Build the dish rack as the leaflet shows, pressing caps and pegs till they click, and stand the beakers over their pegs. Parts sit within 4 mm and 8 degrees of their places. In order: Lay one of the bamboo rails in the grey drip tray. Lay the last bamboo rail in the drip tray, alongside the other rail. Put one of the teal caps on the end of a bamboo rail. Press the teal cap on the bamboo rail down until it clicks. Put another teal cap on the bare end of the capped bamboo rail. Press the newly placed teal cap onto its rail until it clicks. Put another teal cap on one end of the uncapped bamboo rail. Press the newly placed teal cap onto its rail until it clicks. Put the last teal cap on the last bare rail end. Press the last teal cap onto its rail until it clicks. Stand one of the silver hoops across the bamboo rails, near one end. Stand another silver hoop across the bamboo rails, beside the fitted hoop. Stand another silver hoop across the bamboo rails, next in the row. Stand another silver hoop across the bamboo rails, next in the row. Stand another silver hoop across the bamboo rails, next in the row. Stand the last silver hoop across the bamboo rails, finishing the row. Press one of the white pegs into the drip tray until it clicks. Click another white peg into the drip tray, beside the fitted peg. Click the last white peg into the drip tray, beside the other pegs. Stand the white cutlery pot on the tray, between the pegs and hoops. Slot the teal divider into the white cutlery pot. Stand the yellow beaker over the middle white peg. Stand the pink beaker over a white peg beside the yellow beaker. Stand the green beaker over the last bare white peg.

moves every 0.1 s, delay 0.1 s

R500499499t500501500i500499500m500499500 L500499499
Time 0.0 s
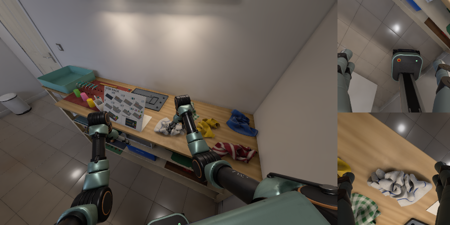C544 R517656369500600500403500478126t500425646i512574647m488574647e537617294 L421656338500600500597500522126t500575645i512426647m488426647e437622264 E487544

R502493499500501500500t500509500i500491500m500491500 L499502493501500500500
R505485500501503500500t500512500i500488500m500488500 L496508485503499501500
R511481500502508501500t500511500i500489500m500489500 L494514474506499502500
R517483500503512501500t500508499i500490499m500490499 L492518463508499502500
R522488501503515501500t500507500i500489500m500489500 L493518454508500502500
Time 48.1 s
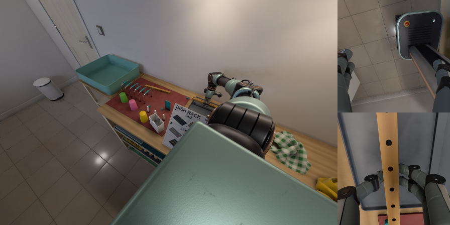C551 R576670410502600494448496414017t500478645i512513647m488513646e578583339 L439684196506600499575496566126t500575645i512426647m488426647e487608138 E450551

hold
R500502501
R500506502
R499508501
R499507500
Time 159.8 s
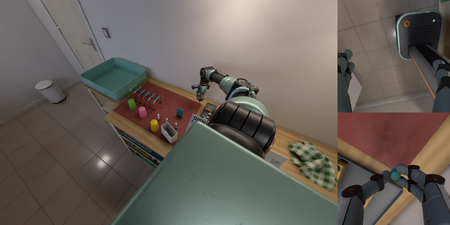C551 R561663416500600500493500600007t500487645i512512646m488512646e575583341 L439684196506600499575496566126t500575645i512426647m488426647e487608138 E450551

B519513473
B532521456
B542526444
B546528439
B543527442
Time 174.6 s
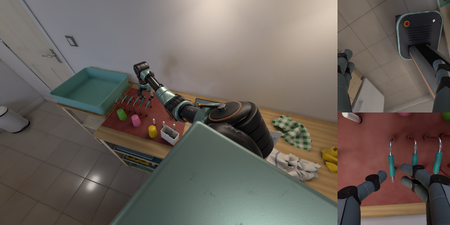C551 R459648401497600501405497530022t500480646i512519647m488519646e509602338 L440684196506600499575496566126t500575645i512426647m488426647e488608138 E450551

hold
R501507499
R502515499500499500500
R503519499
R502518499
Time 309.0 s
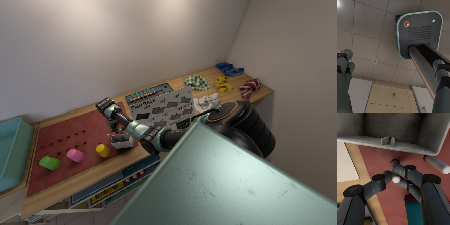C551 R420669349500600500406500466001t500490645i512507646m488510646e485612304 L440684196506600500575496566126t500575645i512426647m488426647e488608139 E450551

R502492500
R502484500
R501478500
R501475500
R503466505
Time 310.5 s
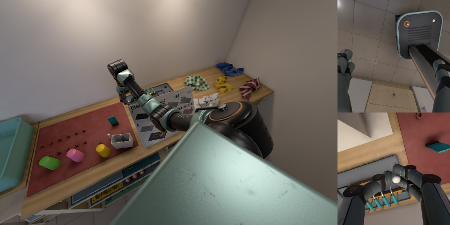C551 R437633379495600505403497477001t500490645i512507646m488510646e494604326 L440684196506600500575496566126t500575645i512426647m488426647e488608139 E450551

R539497537500506499500
R541498535499506499500
R542498532499505498500
R545498530499505498500
R546499527498505499500
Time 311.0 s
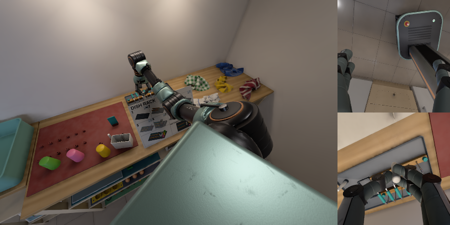C551 R460632400498600503401499488001t500490645i512507646m488510646e507599339 L440684196506600499575496566126t500575645i512426647m488426647e488608138 E450551

R548500525498506499500
R548499522499506499500
R547498519499505499500
R544498515499504499500i500495498m500491496
R535499510500503500500
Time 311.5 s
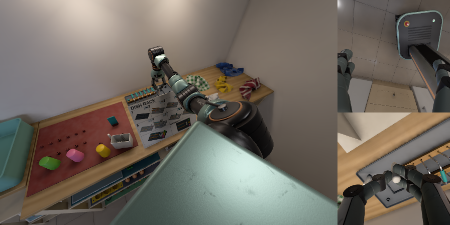C551 R484632413500600500400500498001t500490645i512507646m488510646e523595347 L440684196506600499575496566126t500575645i512426647m488426647e487608138 E450551

R525499506500503500500
R513498503
hold
Rt500506498i500497500m500494498
hold
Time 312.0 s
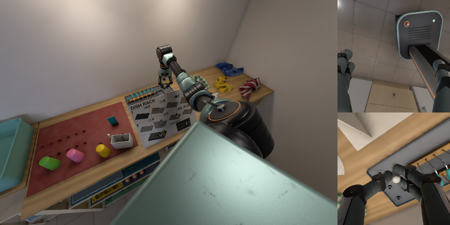C551 R493632416500600500400500501001t500490645i512507646m488510646e531593349 L440684196506600499575496566126t500575645i512426647m488426647e487608138 E450551

Ri500497499
Rm500493497
R501499498
R500498497
hold
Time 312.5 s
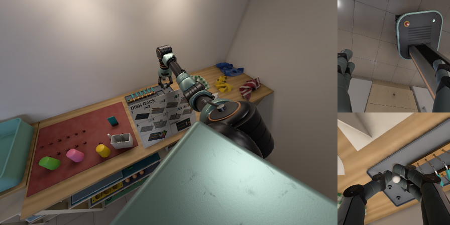C551 R493632416500600500400500501001t500490645i512507647m488510646e531593349 L440684196506600499575496566126t500575645i512426647m488426647e487608138 E450551

hold
hold
B499497502
B495491509
B491481519
B486470529
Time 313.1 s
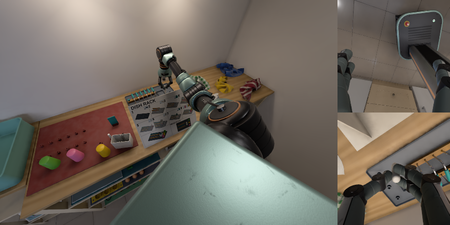C551 R494631415501600500400501501001t500490645i512507646m488510646e533593349 L440684196507600500575495566126t500575645i512426647m488426647e489608139 E450551

B482460539
B478453547
B477448552
R500500500 B475442558
B474439561
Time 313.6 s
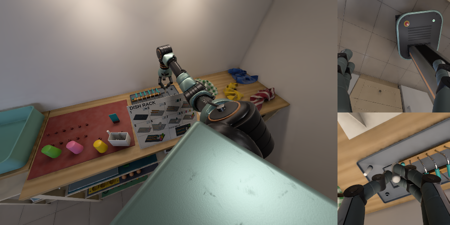C551 R493631415500600500400500501001t500490645i512507646m488510646e531594349 L440684196506600500575496566126t500575645i512426647m488426647e487608139 E450551

B473436563
L502499500 B474439561
B474441559
B476445555
B478450550
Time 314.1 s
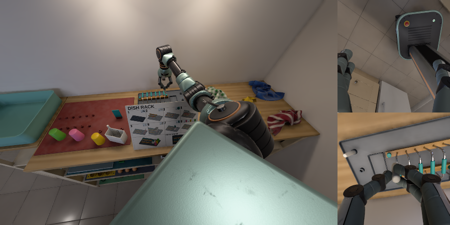C551 R493632415500600500400500501001t500490645i512507646m488510646e530593349 L439684196506600499575496566126t500575645i512426647m488426647e486608138 E450551

B481459542
B484467534
B489476524
B494485515
hold
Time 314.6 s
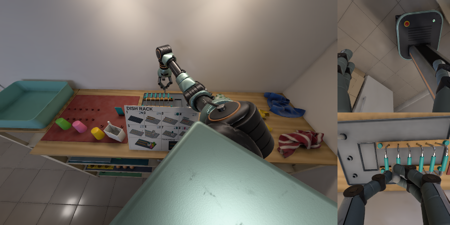C551 R493632415500600500400500501001t500490645i512507646m488510646e530594348 L439684196506600499575496566126t500575645i512426647m488426647e486608138 E450551

hold
hold
hold
hold
hold
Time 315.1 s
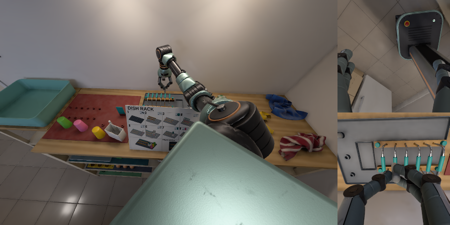C551 R493632415501600500400501501001t500490645i512507646m488510646e532594349 L440684196506600499575495566126t500575645i512426647m488426647e488608139 E450551

hold
hold
hold
hold
R510498499500502500500
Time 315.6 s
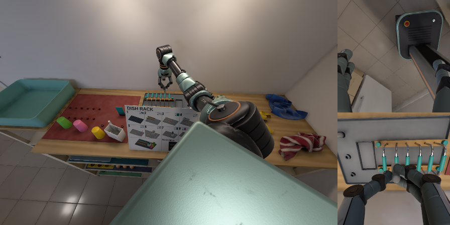C551 R493632415500600500400500501001t500490645i512507646m488510646e531594349 L440684196506600499575496566126t500575645i512426647m488426647e487608138 E450551

R522499500500504500500
R535499501501507501500
R543499501501509501500
R549498501500510501500
R550499501500510501500
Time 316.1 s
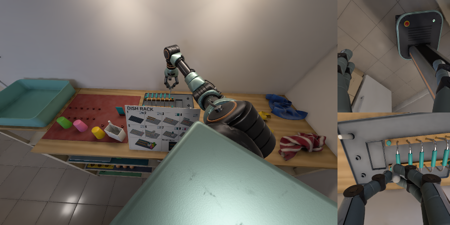C551 R506632416500600501401500511001t500490645i512507646m488510646e545592348 L440684196506600499575496566126t500575645i512426647m488426647e488608138 E450551

R550502501500511501500
R549508501500511501500
R546517501500510501500
R539526500500508501500
R531536500500506501500
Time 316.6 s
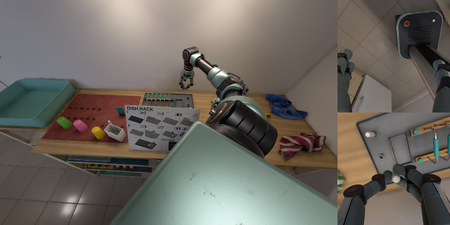C551 R531636417498600501404498529001t500490645i512507646m488510646e568582346 L439684196506600499575496566126t500575645i512426647m488426647e487608138 E450551

R522542500501504500500
R513544500500503500500
R507542499
R502532499t500507497i500496499m500492497
R501521499t500508496i500495498
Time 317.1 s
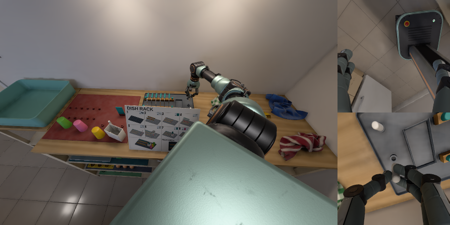C551 R542658418497600500407497536001t500490645i512507646m488510646e568588343 L439684196506600499575496566126t500575645i512426647m488426647e487608138 E450551

R500510499t500507497i500496499
Rt500506497i500497499m500493497
R500498499501500500500
hold
hold
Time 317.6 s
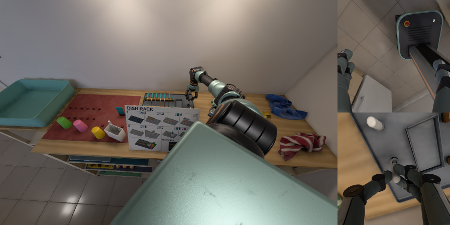C551 R543664418497600501407497536001t500490645i512507647m488510646e566591342 L440684196506600499575496566126t500575645i512426647m488426647e487608138 E450551

hold
hold
R499498499
R498498499
hold
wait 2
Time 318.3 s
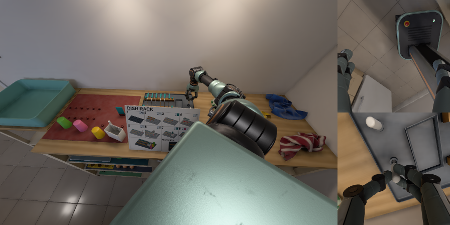C551 R542664418497600501407497536001t500490645i512507647m488510646e566591342 L440684196506600499575496566126t500575645i512426647m488426647e487608138 E450551

R500502498
R500505498
R500506498
R500505499
R500505499
R500504499
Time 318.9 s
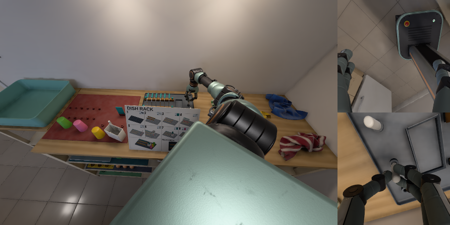C551 R542666418497600501407497536001t500490645i512507647m488510646e565592342 L439684196506600499575496566126t500575645i512426647m488426647e487608138 E450551

hold
hold
hold
hold
R500502499t500507497i500496498
R500505499t500509497i500495498m500492497
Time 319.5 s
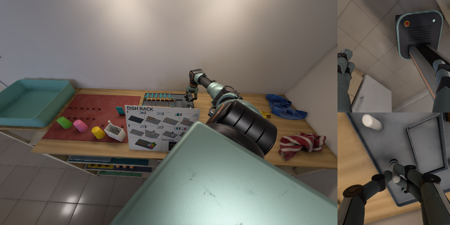C551 R542668418497600501407497536001t500490645i512507647m488510646e564593342 L440684196506600499575496566126t500575645i512426647m488426647e487608139 E450551

R499507499t500510496i500494497m500491496
R499508499t500511495i500493497m500490496
R500508499t500512494i500492497m500489495
R501509499t500512494i500492497m500488495
hold
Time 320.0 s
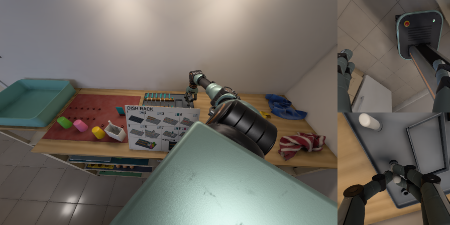C551 R542670419497600502407497536000t500491644i512506646m488510646e563594343 L440684197506600500575496566126t500575645i512426647m488426647e487608139 E450551

Rm500487495
hold
hold
R499506498
hold
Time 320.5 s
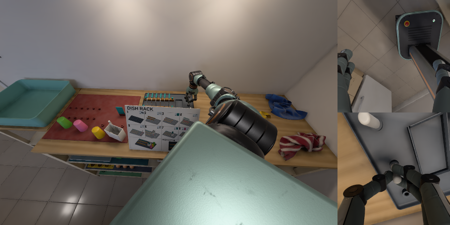C551 R542671419497600502407497536000t500492644i512505646m488510645e562594342 L440684196506600500575496566126t500575645i512426647m488426647e487608139 E450551

R499507498
hold
hold
R500503498
R499500498
R499499499
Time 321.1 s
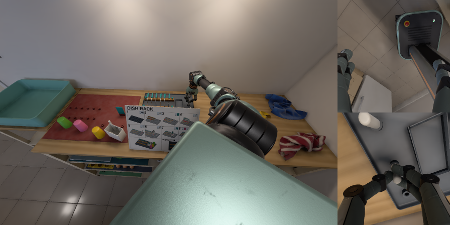C551 R542671418497600502407497536000t500492644i512505646m488510645e562594342 L440684196506600500575496566126t500575645i512426647m488426647e487608139 E450551

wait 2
Rt500508497i500496498m500490496
Rt500503499i500499500m500496499
Rt500499500i500501500m500501500
Rt500498500i500502500m500502500
Rt500497500i500504500m500503500
Rm500503500
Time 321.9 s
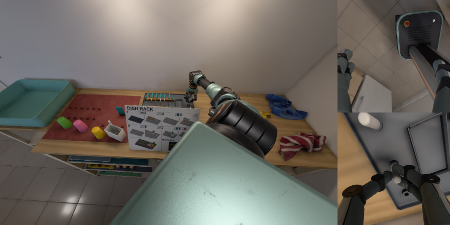C551 R542670418497600501407497536002t500489644i512506646m488511645e562594342 L439684196506600499575496566126t500575645i512426647m488426647e487608139 E450551

hold
Rt500500499m500502500
Ri500504500m500501500
R500499499t500501500i500503500
Ri500502500
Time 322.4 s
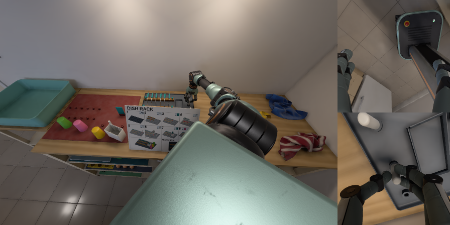C551 R542671418497600501407497536006t500488644i512509646m488514646e562594342 L440684196506600499575496566126t500575645i512426647m488426647e487608138 E450551

Ri500500501
Ri500499500
Rt500501501i500498501m500498501
Rt500502501i500496500m500497501
hold
Rt500498501i500495500m500501500
Rt500500499i500500499m500499500
Rm500499499
